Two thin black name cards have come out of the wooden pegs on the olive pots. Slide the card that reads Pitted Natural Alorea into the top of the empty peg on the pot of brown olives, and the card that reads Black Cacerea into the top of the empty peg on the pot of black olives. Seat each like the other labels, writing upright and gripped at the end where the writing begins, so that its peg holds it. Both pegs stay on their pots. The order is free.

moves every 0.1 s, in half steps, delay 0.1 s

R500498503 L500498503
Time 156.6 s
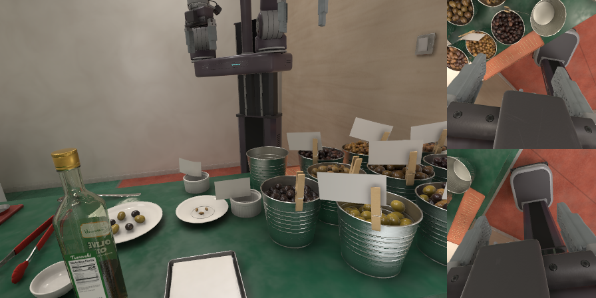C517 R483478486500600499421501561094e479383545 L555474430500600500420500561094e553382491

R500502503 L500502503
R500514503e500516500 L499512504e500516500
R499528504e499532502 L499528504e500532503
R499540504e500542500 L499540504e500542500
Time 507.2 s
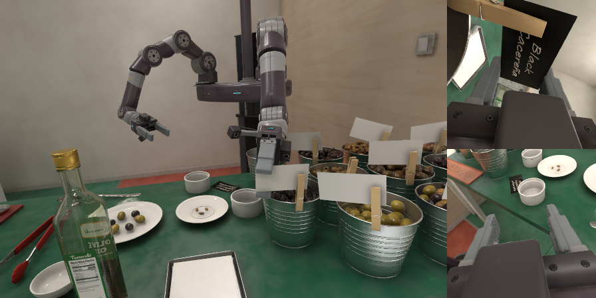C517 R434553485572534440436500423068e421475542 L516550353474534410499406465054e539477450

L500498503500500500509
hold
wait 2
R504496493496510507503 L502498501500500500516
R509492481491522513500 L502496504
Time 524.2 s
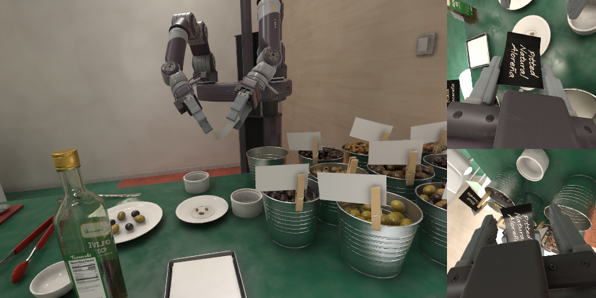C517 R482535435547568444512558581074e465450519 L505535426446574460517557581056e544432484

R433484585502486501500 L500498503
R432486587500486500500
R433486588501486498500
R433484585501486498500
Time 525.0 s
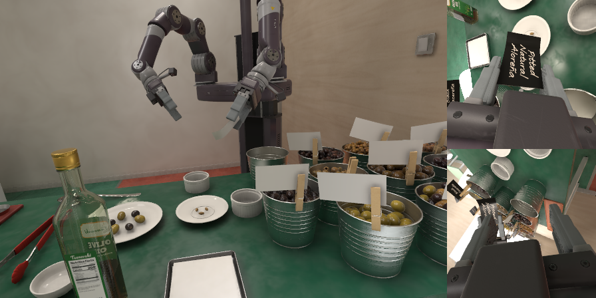C517 R454529469556568453498558582074e448439536 L505535427446574460517557581056e544432484

R466492542501492498500
R474494536
R486498522
R496498510500498500500
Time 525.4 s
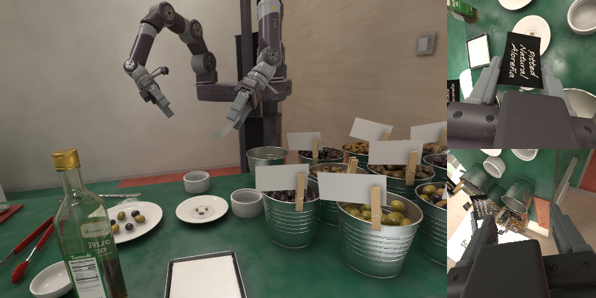C517 R447528479558568456494557582074e441435538 L505535427446574460517557581056e544432484

hold
hold
hold
hold
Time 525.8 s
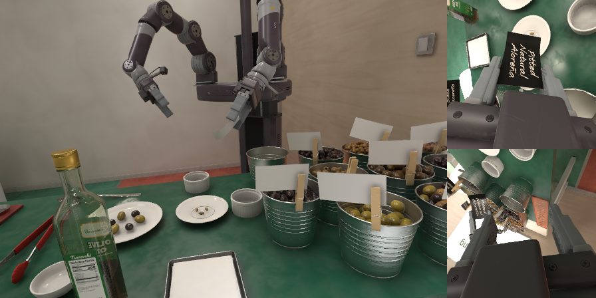C517 R446528480559569457493557582074e440434537 L505535427446574460517557581056e544432484

R500498500
L502498501
R502500501
hold
hold
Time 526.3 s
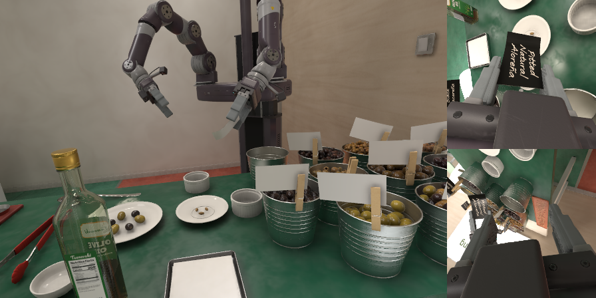C517 R446528479559569457493557582074e440434537 L505535426446574460517557581056e544432484

hold
L504496495502490504500
L508494488504478511500
L512492484505468518500
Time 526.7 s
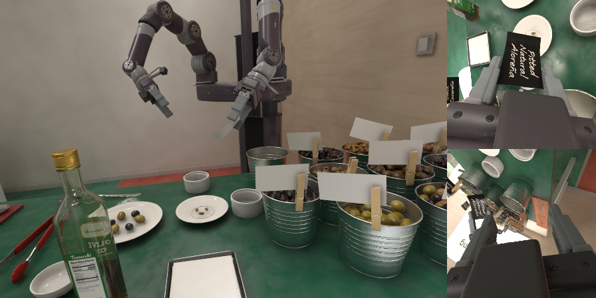C517 R446528479559569457493557582074e440434537 L506534425446573458511556582056e544432484

L513490479506458524500
L515488476507454528500
L517488475507454528500
L517488475506456529500
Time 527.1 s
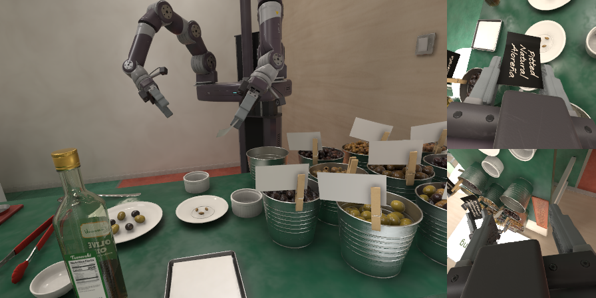C517 R446528479559569457493557582074e440434537 L509533421449566445476550583056e545434485

L518488476505456531500
L520488475505456531500
L518488476503458532500
L520486475502458534500
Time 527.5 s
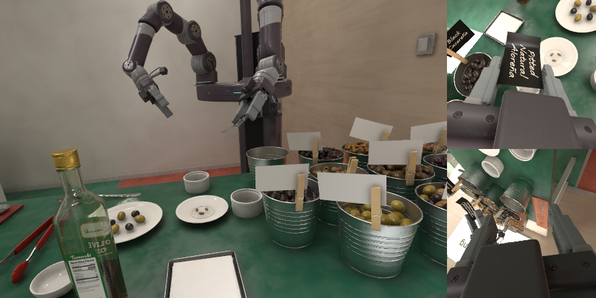C517 R446528479559569457493557582074e440434537 L512530415455557431440537571056e545436485

L520486475502458534500
L520486475502460534500
L520488475501460535500
L521490476498460536500
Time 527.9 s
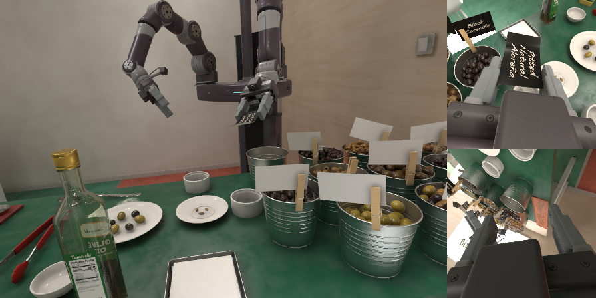C517 R446528479559569457493557582074e440434537 L517528409464547420414516548056e544438485

L521488476497460537500
L524488476498462538500
L524490476497462537500
L524492476494462537500
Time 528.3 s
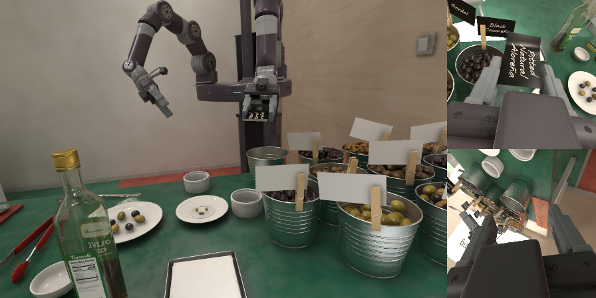C517 R446528479559569457493557582074e440434537 L522526403477538410403490521056e542441483

L525494477493464539500
L525494477493464542500
L525496477491464540500
L527498478490464539500
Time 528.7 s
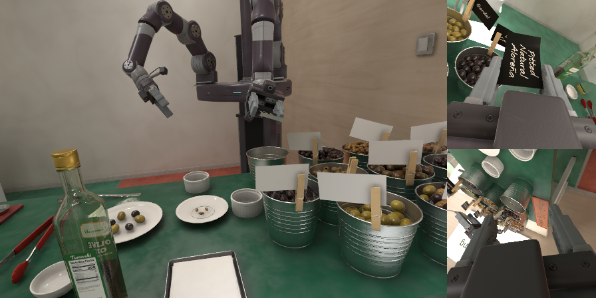C517 R446528479559569457493557582074e440434537 L527525397492528404408461496056e539445481

L528498480490464539500
L528500480487466539500
L530500481487466539500
L530502481485466538500
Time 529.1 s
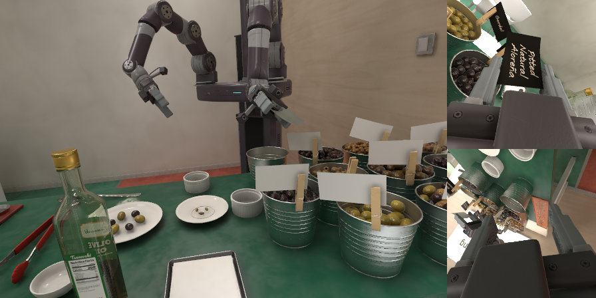C517 R446528479559569457493557582074e440434537 L533525392511520403427435479056e536451477

L529504483484464536500
L530506484483464538500
L529506485481466537500
L530506484480464535500
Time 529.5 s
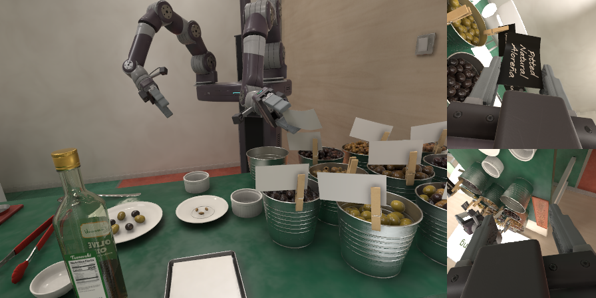C517 R446528479559569457493557582074e440434537 L539527388531514406455415472056e533457474

L530506484480464535500
L533508484479464533500
L537512479479464530500
L544522472486470519500
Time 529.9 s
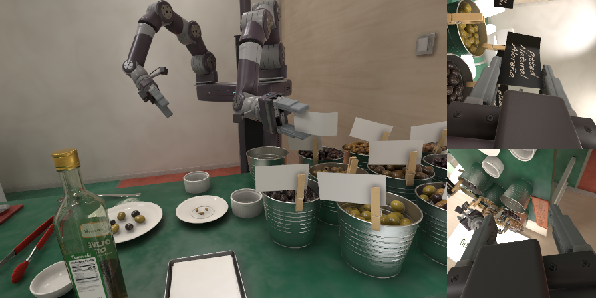C517 R446528479558569457493557582074e440434537 L546529384552511415485403479056e530464470

L546528466493480508500
L539526471499488502500
L528522480500494500500
L514510491
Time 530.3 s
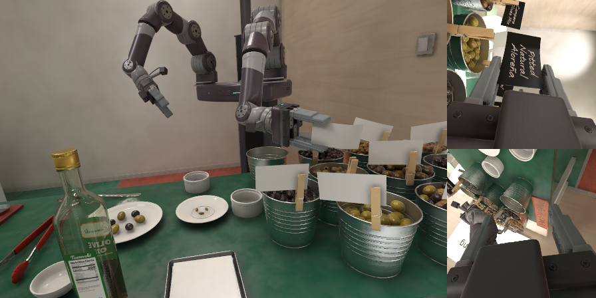C517 R446528479558569457493557582074e440434537 L555535377563511423495402482056e531474463

L504500498
hold
hold
L499506504501500498500
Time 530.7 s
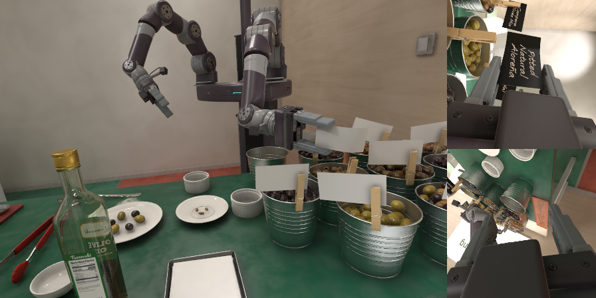C517 R446528479559569457493557582074e440434537 L556536376563510423495402482056e532476462

L499512507
L499516507
L499520507
L500520506
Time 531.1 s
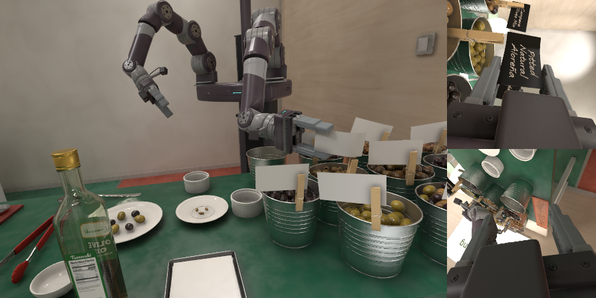C517 R446528479559569457493557582074e440434537 L556539377563511423494402481056e531478462

L500520506500502500500
L500520506
L502520507
hold
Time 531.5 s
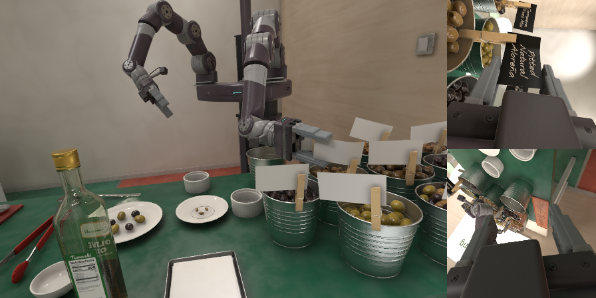C517 R446528479559569457493557582074e440434537 L556544378563511423494402481056e531482462

L500502503
hold
hold
hold
L500500503498498499500
